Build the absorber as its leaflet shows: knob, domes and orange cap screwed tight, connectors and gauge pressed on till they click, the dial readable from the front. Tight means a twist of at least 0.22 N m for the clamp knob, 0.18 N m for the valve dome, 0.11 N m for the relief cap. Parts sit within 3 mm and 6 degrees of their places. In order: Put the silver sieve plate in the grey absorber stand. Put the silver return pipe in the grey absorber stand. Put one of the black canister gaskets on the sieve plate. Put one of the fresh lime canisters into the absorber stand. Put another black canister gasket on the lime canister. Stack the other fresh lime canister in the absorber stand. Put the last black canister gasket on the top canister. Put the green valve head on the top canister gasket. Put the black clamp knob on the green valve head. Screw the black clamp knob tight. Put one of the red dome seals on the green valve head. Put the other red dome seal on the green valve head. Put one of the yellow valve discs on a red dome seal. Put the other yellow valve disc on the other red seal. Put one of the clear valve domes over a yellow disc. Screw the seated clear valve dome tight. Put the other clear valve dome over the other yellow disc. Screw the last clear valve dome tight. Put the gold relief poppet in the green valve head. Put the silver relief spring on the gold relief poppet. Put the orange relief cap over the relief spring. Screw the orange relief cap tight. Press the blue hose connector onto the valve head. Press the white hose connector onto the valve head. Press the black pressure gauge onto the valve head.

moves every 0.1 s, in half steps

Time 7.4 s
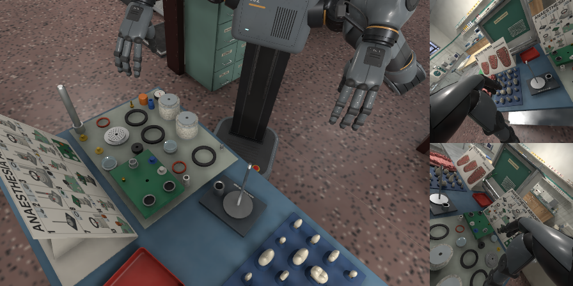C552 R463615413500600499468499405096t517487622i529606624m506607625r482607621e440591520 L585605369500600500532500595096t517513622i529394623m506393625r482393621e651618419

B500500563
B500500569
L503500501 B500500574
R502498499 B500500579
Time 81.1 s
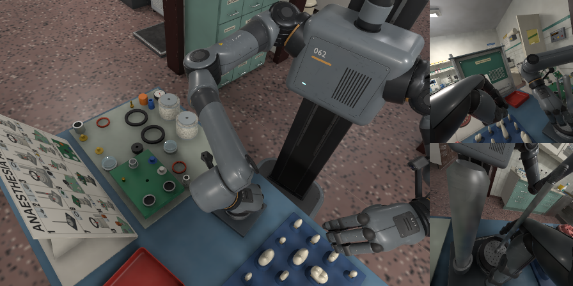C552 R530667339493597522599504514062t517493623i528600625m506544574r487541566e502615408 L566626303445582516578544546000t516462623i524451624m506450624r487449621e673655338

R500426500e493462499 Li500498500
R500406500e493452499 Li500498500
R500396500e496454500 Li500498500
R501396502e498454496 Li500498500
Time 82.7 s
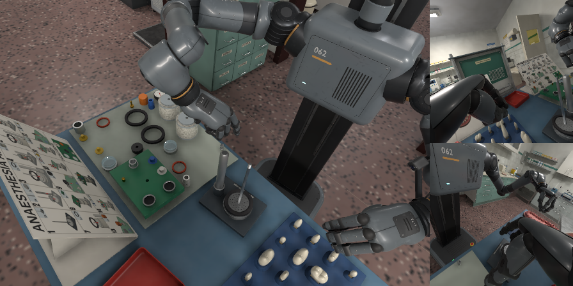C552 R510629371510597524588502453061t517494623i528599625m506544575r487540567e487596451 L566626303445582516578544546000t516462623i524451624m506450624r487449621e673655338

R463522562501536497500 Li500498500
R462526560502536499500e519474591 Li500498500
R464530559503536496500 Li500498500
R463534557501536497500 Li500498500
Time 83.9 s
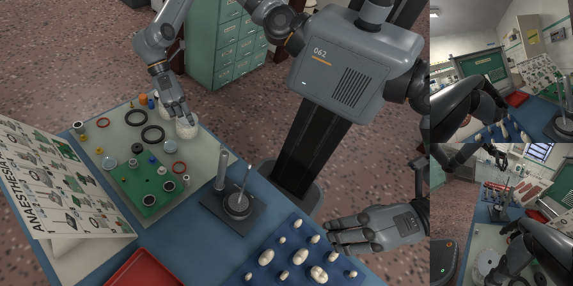C552 R488654408530595507525500403061t517494623i528599625m506544575r487540567e507576495 L566626303445582516578544546000t516462623i524451624m506450624r487449621e673655338

R482522528502518499500 Li500498500
R491512513500510500500 Li500498500
R498504505 Li500498500
R501500502 Li500498500
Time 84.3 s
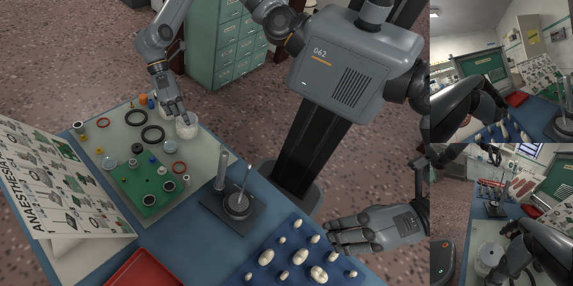C552 R486656410530595506518500402061t517494623i528599625m506544575r487540567e510574496 L566626303445582516578544546000t516462623i524451624m506450624r487449621e673655338

Li500498500
Li500498500
Li500498500
Li500498500
Li500498500
Li500498500
Li500498500
Li500498500
Rt500499500i500501500m500500503 Li500498500
Rt500497500i500503500m500500516 Li500498500
Rt500495499i500504499m500518538 Li500498500
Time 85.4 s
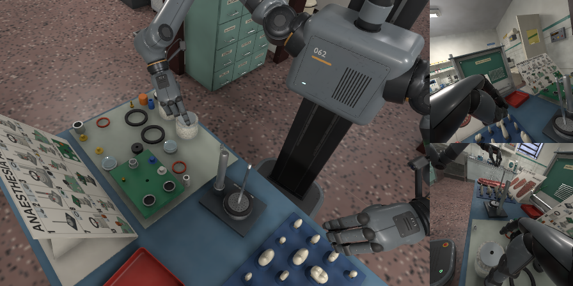C552 R486656410530595506519500402063t517493623i528600625m506543579r487540567e510574496 L566626303445582516578544546000t516462623i524451624m506450624r487449621e673655338

Rt500495499i501505499m500549546 Li500498500
Rt500496499i500504499m500560533 Li500498500
Li500498500
Li500498500
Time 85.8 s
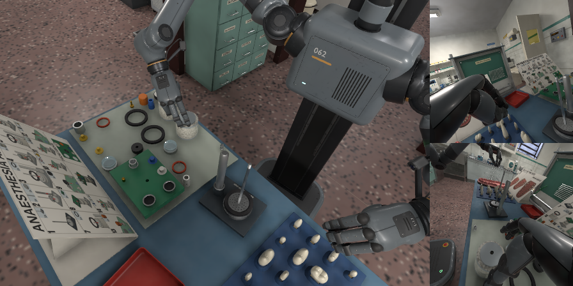C552 R486656410530595506519500402096t517487622i529605624m506599626r487540567e510574496 L566626303445582516578544546000t516462623i524451624m506450624r487449621e673655338

Rm500508499 Li500498500
Rt500503501i500495501m500500499 Li500498500
R506504499t500504502m500500499 Li500498500
R513510500t500511503i499493502m500495500r500500498 Li500498500
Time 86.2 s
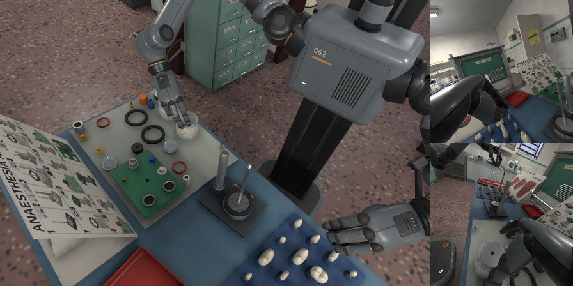C552 R487657410530595506518500402096t517490623i529601625m506604624r487540567e510574496 L566626303445582516578544546000t516462623i524451624m506450624r487449621e673655338

R517524503t500504501i500499500m500497500r500501500 Li500498500
R517536503t500506502i500497501m500496501r500500499 Li500498500
R512542501t500497499i500502499m500499500r500500501 Li500498500
R504542500t500498500 Li500498500
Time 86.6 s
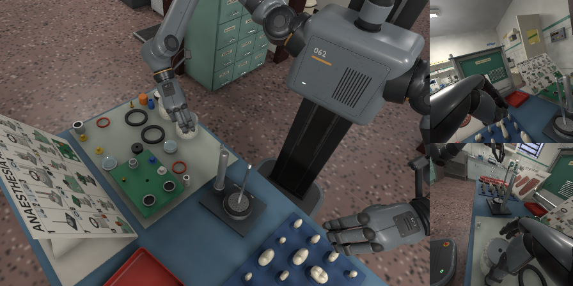C552 R490665411530595506519500402089t517495624i528599625m506600625r487540566e509575496 L566626303445582516578544546000t516462623i524451624m506450624r487449621e673655338

R500534500 Li500498500
R499522498i500501500m500501500 Li500498500
R500512500 Li500498500
Li500498500
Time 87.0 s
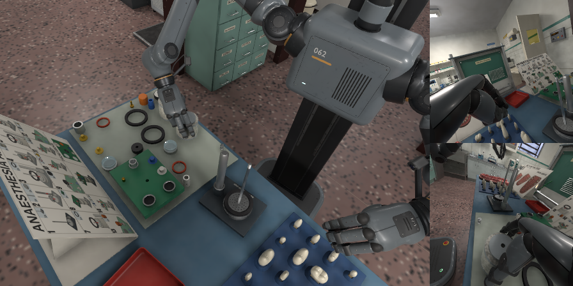C552 R490669411530595506519500402092t517493624i529601625m506601625r487540567e507578495 L566626303445582516578544546000t516462623i524451624m506450624r487449621e673655338

Li500498500
Rt500502500i500498500m500499500 Li500498500
Rt500505500i499495500m500496500 Li500498500
Rt500505500 Li500498500
Rt500504500i500495500m500496500 Li500498500
Rt500504500i500495500m500495500 Li500498500
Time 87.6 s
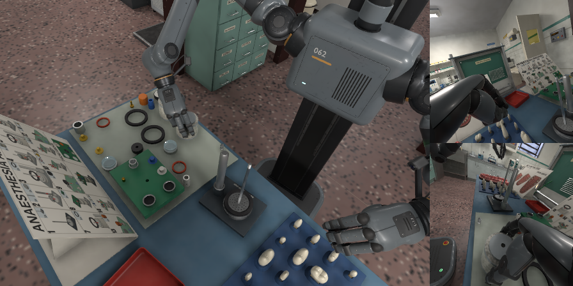C552 R490669411530595506519500402083t517498624i528596625m506597625r487540567e507578495 L566626303445582516578544546000t516462623i524451624m506450624r487449621e673655338

Rt500504500i500495500 Li500498500
Rt500504500i500495500m500495500 Li500498500
Rt500504500i500495500m500495500 Li500498500
Rt500504500i500495500m500495500 Li500498500
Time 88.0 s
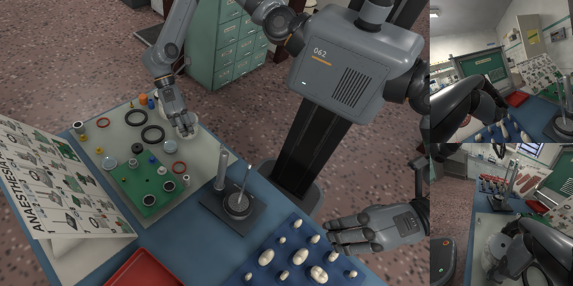C552 R490669411530595506519500402073t517502624i528590625m506592625r487540567e507578495 L566626303445582516578544546000t516462623i524451624m506450624r487449621e673655338

Rt500504500i500495500m500495500 Li500498500
Rt500499500i500501500m500495500 Li500498500
Rt500503500i500498500m500499500 Li500498500
Rt500514500i500493500m500495499r500500498 Li500498500
Rt501525499i499488500m500490499r500500497 Li500498500
Rt501528498i499487500m500488498 Li500498500
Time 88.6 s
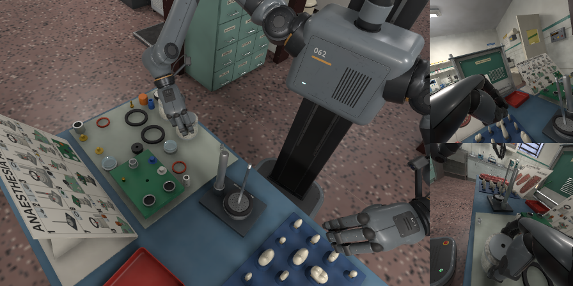C552 R490669411530595506519500402066t517505624i527587625m506588625r487540564e507578495 L566626303445582516578544546000t516462623i524451624m506450624r487449621e673655338

R500492500t502528497i499485499m500486498r500500497 Li500498500
R500484500r500500497 Li500498500
R500470500 Li500498500
R500458500r500500497 Li500498500
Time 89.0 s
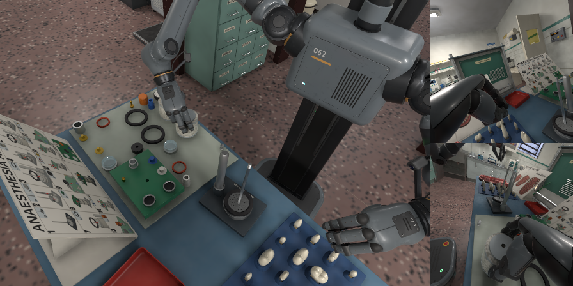C552 R490665411530595506518500402065t516506624i527587625m506588625r487540561e508576495 L566626303445582516578544546000t516462623i524451624m506450624r487449621e673655338

R500456500 Li500498500
R500466500 Li500498500
R500482500r500501497 Li500498500
Li500498500
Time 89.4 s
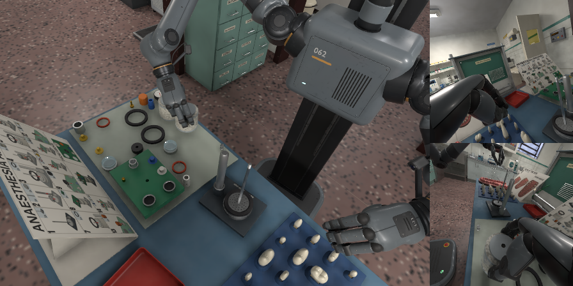C552 R490659411530595506519500402065t516506624i527587625m506588625r487541559e510573496 L566626303445582516578544546000t516462623i524451624m506450624r487449621e673655338

Li500498500
R500498500 Li500498500
R500496500r500501499 Li500498500
R500486500 Li500498500
R501474497 Li500498500
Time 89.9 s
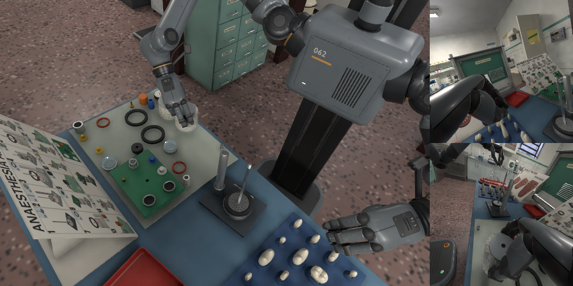C552 R490658411530595506518500402065t516506624i527587625m506588625r486542556e511573497 L566626303445582516578544546000t516462623i524451624m506450624r487449621e673655338

R506452490500498500500 Li500498500
R512432479500494500500 Li500498500
R525424459500490500500 Li500498500
R535426439500486500500 Li500498500
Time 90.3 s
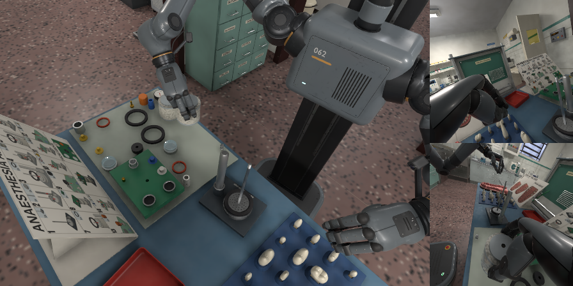C552 R492647407530595507521500402065t516506624i527587625m506588625r486542556e512572497 L566626303445582516578544546000t516462623i524451624m506450624r487449621e673655338

R539428428500484500500 Li500498500
R540432426500484500500t504528497 Li500498500
R542432425500484500500 Li500498500
R544432424500482500500 Li500498500
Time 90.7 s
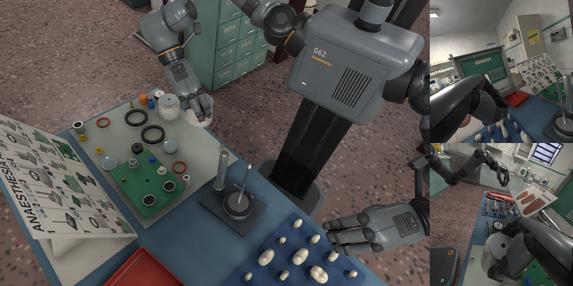C552 R501630390528595511534501406065t517506624i527587625m506587625r486542556e503579491 L566626303445582516578544546000t516462623i524451624m506450624r487449621e673655338

R543436422500482500500e444540429 Li500498500
R544440420498484501500e449534416 Li500498500
R548446415498484501500 Li500498500
R549452417499484498500 Li500498500
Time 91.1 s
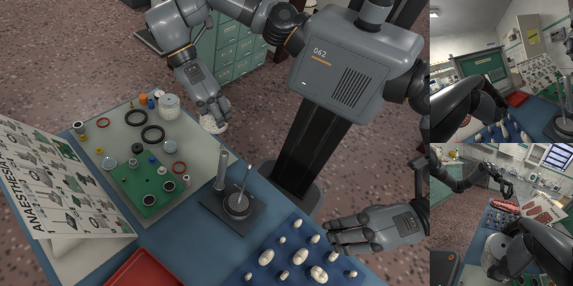C552 R511617372526595515547501411065t518506624i527587625m506587625r486542556e491588472 L566626303445582516578544546000t516462623i524451624m506450624r487449621e673655338

R550456414499482498500 Li500498500
R551462412498482501500 Li500498500
R553464411498484501500e496500385 Li500498500
R551466412498484501500e508492390 Li500498500
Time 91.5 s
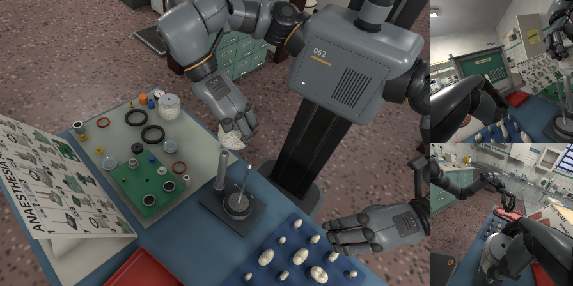C552 R521610356524595518557501418065t518506624i527587625m506587625r486542556e487591447 L566626303445582516578544546000t516462623i524451624m506450624r487449621e673655338

R546480423498486501500 Li500498500
R536498441498488501500 Li500498500
R521512466 Li500498500
R506522488 Li500498500
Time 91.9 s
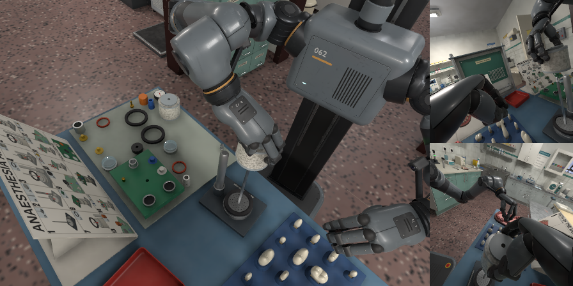C552 R530608340522595521565502424065t518506624i527587625m506587625r486542556e490591430 L566626303445582516577544546000t516462623i524451624m506450624r487449621e673655338

R498518501t501527497 Li500498500
Li500498500
Li500498500
Li500498500
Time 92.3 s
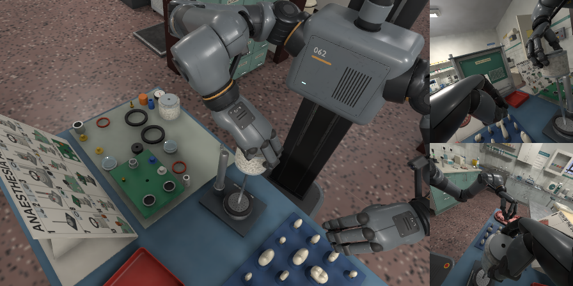C552 R530610340522596520565501424065t517506624i527587625m506587625r486542556e490592431 L566626303445582516578544546000t516462623i524451624m506450624r487449621e673655338

Li500498500
Li500498500
Li500498500
Li500498500
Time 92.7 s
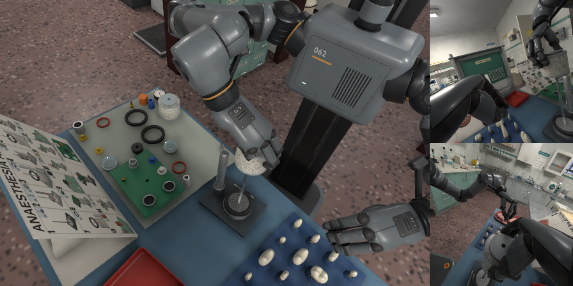C552 R530610340522596520565501424065t517506624i527587625m506587625r486542556e490592431 L566626303445582516578544546000t516462623i524451624m506450624r487449621e673655338

Li500498500
R501504502 Li500498500
R500512504 Li500498500
R500516504501500497500 Li500498500
R502516504 Li500498500
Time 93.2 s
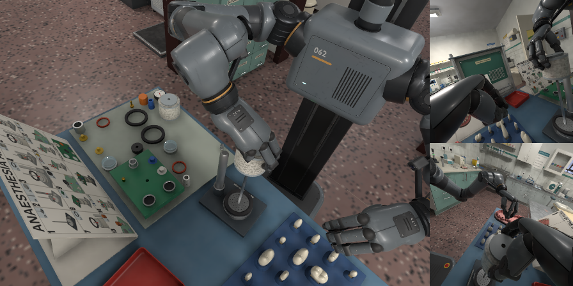C552 R530613340523595520564501424065t517506624i527587625m506587625r486542556e489594432 L566626303445582516578544546000t516462623i524451624m506450624r487449621e673655338

R501514502 Li500498500
R500512500 Li500498500
Li500498500
R501500502t503528497 Li500498500
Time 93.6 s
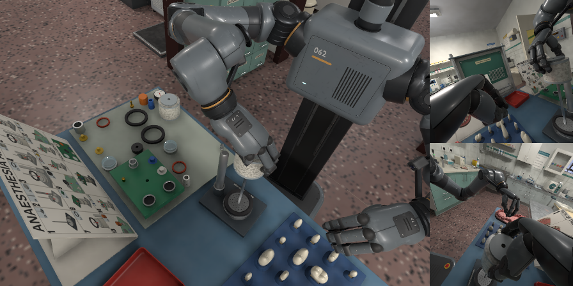C552 R530616340523595520565501424065t517506624i527587625m506587625r486542556e489595432 L566626303445582516578544546000t516462623i524451624m506450624r487449621e673655338

R501498502 Li500498500
Li500498500
Li500498500
R502502499500494500500 Li500498500
R502506499500488500500 Li500498500
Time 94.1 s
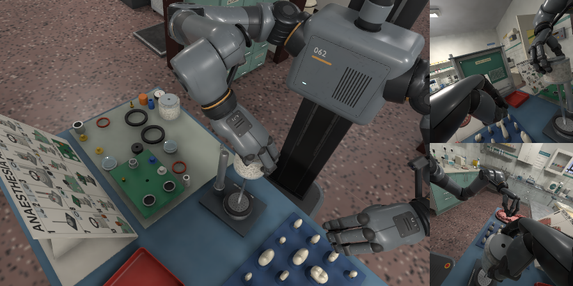C552 R530616340523595521566501425065t517506624i527587625m506587625r486542556e489595432 L566626303445582516578544546000t516462623i524451624m506450624r487449621e673655338

R500512500500478500500 Li500498500
R500516500500468500500 Li500498500
R502520499500464500500e512506464 Li500498500
R504520500500464500500 Li500498500
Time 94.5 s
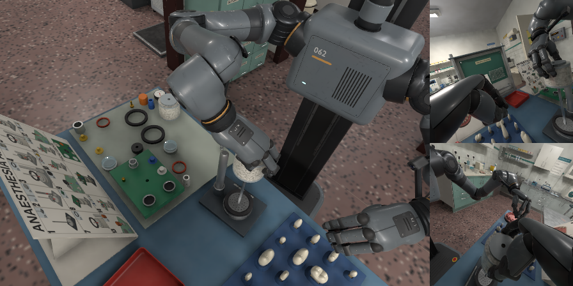C552 R530620340518595525580500441065t517506624i527587625m506587625r486542556e491597425 L566626303445582516578544546000t516462623i524451624m506450624r487449621e673655338

R503520501500464500500 Li500498500
R503520501500464500500 Li500498500
R503518501500464500500 Li500498500
R503520501501464502500 Li500498500
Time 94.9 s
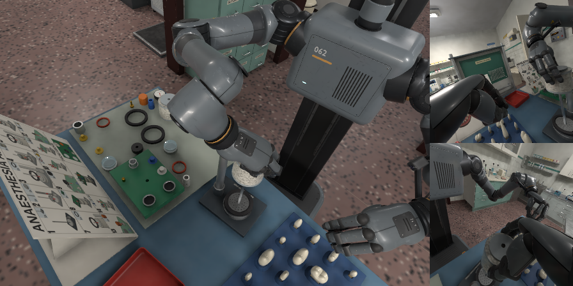C552 R530624340511595529593500464065t517506624i527587625m506587625r486542556e494600418 L566626303445582516578544546000t516462623i524451624m506450624r487449621e673654339

R503520501499464503500 Li500498500
R503520501500462500500 Li500498500
R504520503500464500500 Li500498500
R504520503500464500500 Li500498500
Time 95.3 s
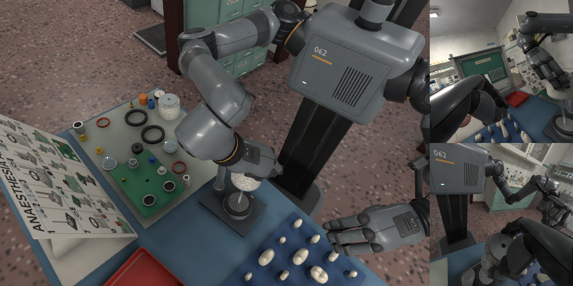C552 R530629340502595530600500492065t516506624i527587625m506587625r486542556e499602410 L566626303445582516578544546000t516462623i524451624m506450624r487449621e673654339

R504524503500466500500e517492474 Li500498500
R504530503500470500500e512486479 Li500498500
R504548503501480502500e508506489 Li500498500
R502570504e502524499 Li500498500
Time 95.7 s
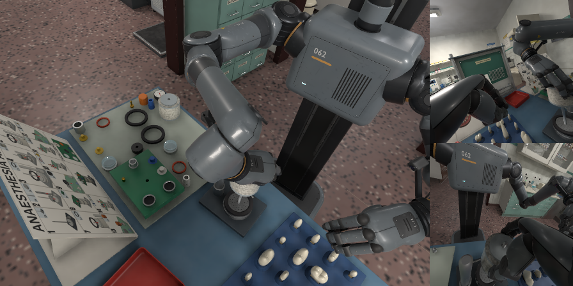C552 R530637340495595530599501514065t517506624i527587624m506587625r486542556e502601406 L566626303445582516577544546000t516462623i524451624m506450624r487449621e673655338

R502584504e499538507 Li500498500
R502584504t504524498i499489499m500489498e499538507 Li500498500
R502568504t502510500i500495500m500495500e500528504 Li500498500
R502548504t500499500i500501500m500501500 Li500498500
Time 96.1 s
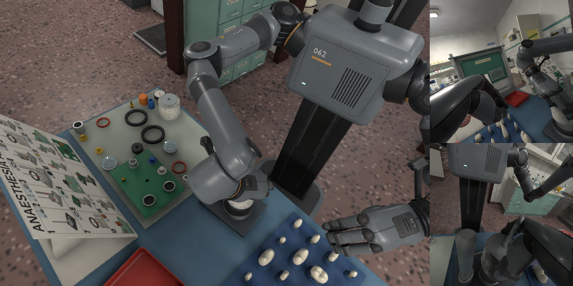C552 R530653340495595531599501514065t516505624i527586624m506587625r486542556e502609406 L566626303445582516578543546000t516462623i524451624m506450624r487449621e673655338

R502532504t500499500 Li500498500
R502524504t500499500i500502500m500502500 Li500498500
R501514502t500499500i500503500m500502500 Li500498500
R500506500t500497500i501505500m500505500r500500501 Li500498500
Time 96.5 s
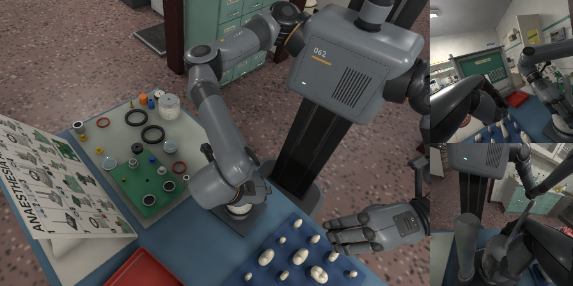C552 R530659341495595531599501514070t516502623i527588624m506589625r486542556e503611406 L566625303445582516578544546000t516462623i524451624m506450624r487449621e673655338

Rt500491500i501509500m500510500r500499505 Li500498500
Rt501490500i501511500m500511500 Li500498500
Rt501493500i501508500r500499505 Li500498500
Rr500499505 Li500498500
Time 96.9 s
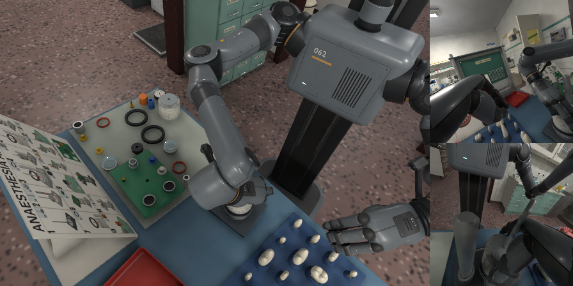C552 R530660341495595531599501514090t516493623i528599625m506599625r487541561e502611406 L566626303445582516578544546000t516462623i524451624m506450624r487449621e673655338

R500500500499500498500r500499505 Li500498500
R500490500t500501500 Li500498500
R500474500r500500502 Li500498500
R500446500 Li500498500
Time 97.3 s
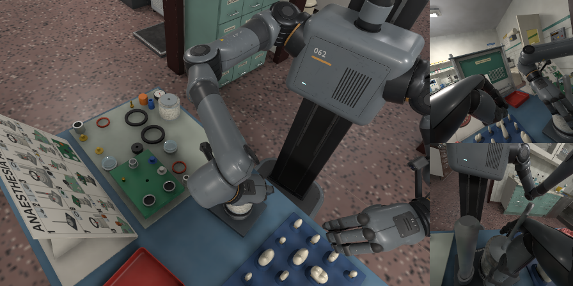C552 R530658341496595530599500514092t517492623i529601625m506601625r487540566e502610407 L566626303445582516578544546000t516462623i524451624m506450624r487449621e673655338

R500422500 Li500498500
R500404500e498454496 Li500498500
R499396503t500501500i500499500m500499500e496448497 Li500498500
R485398511501508502500e489452514 Li500498500
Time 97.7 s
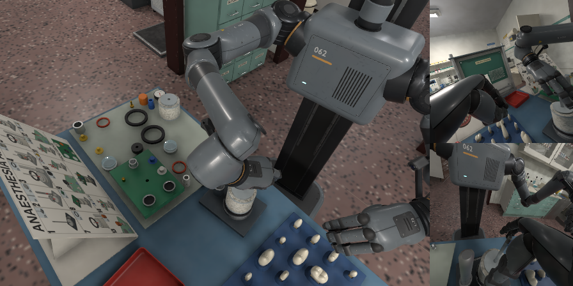C552 R530640341496595530599500514092t517493623i529601625m506601625r487540566e502601406 L566625303445582516578544546000t516462623i524451624m506450624r487449621e673655338

R470408525500520500500e477460535 Li500498500e500502500
R453432540500528500500 Li500498500
R440456551500534500500 Li500498500
R436470552498538501500 Li500498500
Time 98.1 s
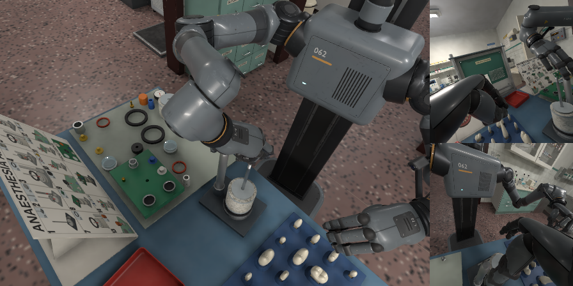C552 R523623347499595530600501498090t517494623i528600625m506600625r487540566e495595418 L566626303445582516577544546000t516462623i524451624m506450624r487449621e673655338

R437480554500538500500 Li500498500
R441488552500538500500e473490588 Li500498500
R441500552500538500500e479488592 Li500498500
R441512552500538500500 Li500498500
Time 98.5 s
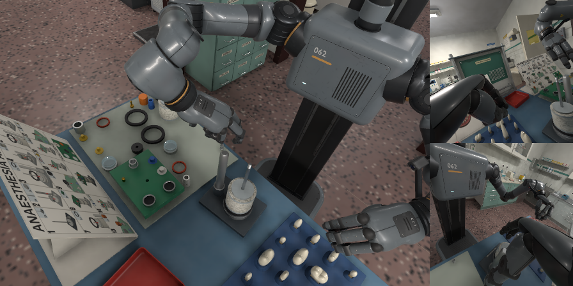C552 R508619360509596527594501466090t517494623i528600625m506600625r487540566e488593437 L566626303445582516578544546000t516462623i524451624m506450624r487449621e673655338

R442520550500538500500 Li500498500
R443530549498538501500 Li500498500
R443538549499538503500 Li500498500
R444540551501536502500 Li500498500
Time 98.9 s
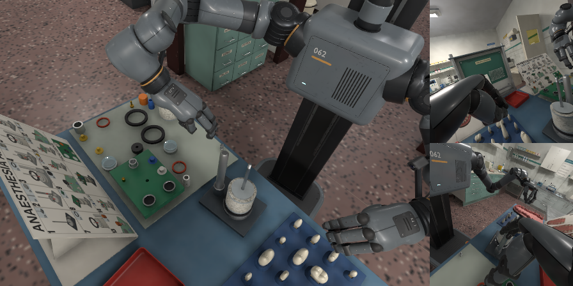C552 R496626371515596523580502440090t517494623i528600625m506600625r487540566e487594456 L566626303445582516578544546000t516462623i524451624m506450624r487449621e673655338

R444542551501538502500 Li500498500
R445544548499538503500 Li500498500
R444544551499538503500 Li500498500
R444542551500536500500 Li500498500
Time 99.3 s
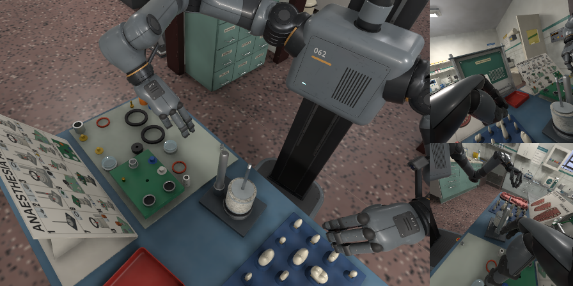C552 R484635382520596518560502420090t517494623i528600625m506600625r487540566e490592472 L566626303445582516578544546000t516462623i524451624m506450624r487449621e673655338

R444542551500538500500 Li500498500
R445544548499538503500 Li500498500
R446544550499538503500 Li500498500
R446542550499538503500 Li500498500
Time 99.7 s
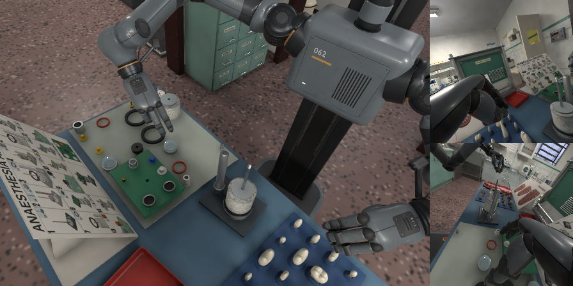C552 R472645392524597511534502406090t517494623i528600625m506600625r487540566e495589483 L566626303445582516578544546000t516462623i524451624m506450624r487449621e673655338

R444544551501538502500 Li500498500
R447546547501536502500 Li500498500
R450552544499534503500 Li500498500
R462556536499526503500 Li500498500
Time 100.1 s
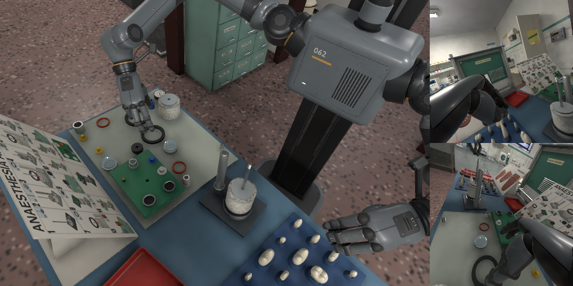C552 R460655402524597504507502400090t517494623i528600625m506600625r487540566e499586489 L566626303445582516578544546000t516462623i524451624m506450624r487449621e673655338

R476558525500516500500 Li500498500
R489548510500508500500 Li500498500
R496536502 Li500498500
R500522500 Li500498500
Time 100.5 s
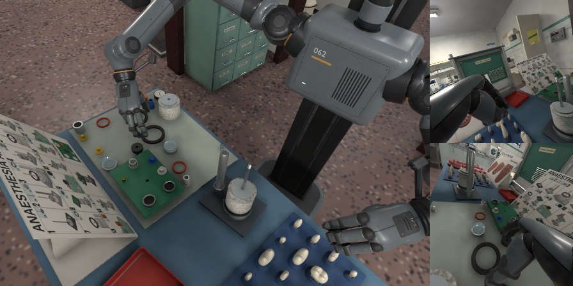C552 R456666406525597502499502400090t517494623i528600625m506600625r487540566e499588489 L566626303445582516578544546000t516462623i524451624m506450624r487449621e673655338

Li500498500
Li500498500
Li500498500
Li500498500
Li500498500
Li500498500
Li500498500
Li500498500
Rt500499500i500501500m500496500 Li500498500
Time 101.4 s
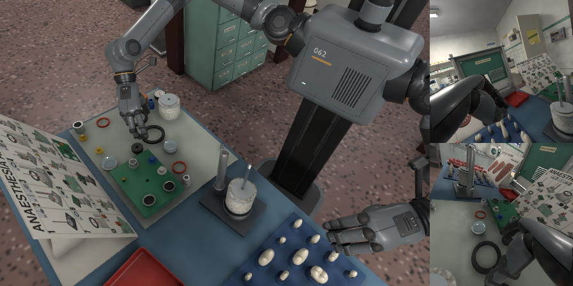C552 R457667406524597502499502400090t517494623i528600625m506600625r487540566e498588489 L566626303445582516578544546000t516462623i524451624m506450624r487449621e673655338

Rt500497500i500502500m500480495 Li500498500
Rt500495499i501504500m500456479 Li500498500
Rt500495498i500504499m500450458 Li500498500
Rt500496499m500467459 Li500498500
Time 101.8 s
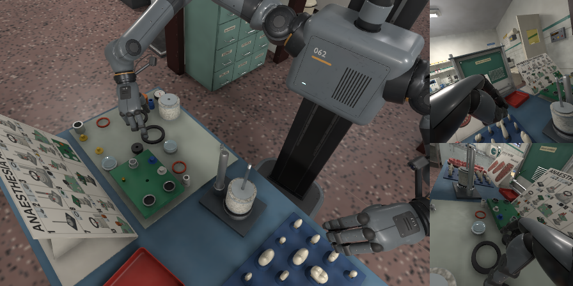C552 R456666406524597502499502400075t517490623i529604624m506558605r487540566e498588489 L566626303445582516578544546000t516462623i524451624m506450624r487449621e673655338

Rm500486474 Li500498500
Ri500501500 Li500498500
Rm500498495 Li500498500
Li500498500
